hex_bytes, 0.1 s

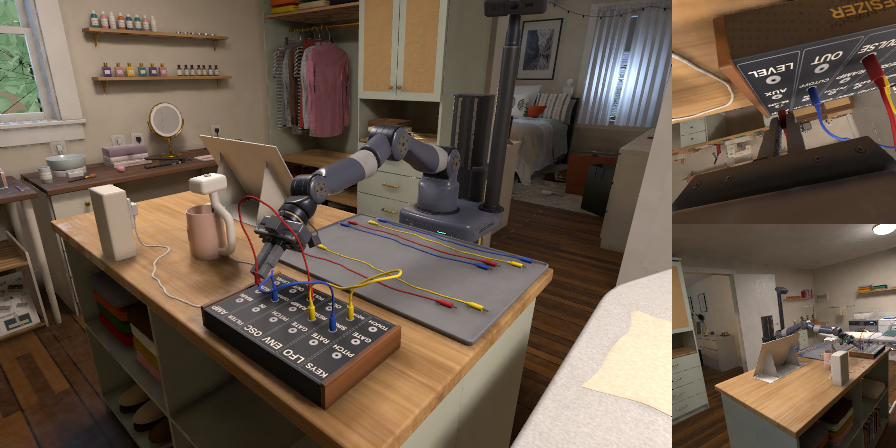R -159 381 765, -43 59 -69, 84 -1 -54, 10. Base. Camera 470, 0 34 94, 100 1 0

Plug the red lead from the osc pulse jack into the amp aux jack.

81C7F8806800800800FFF800800800
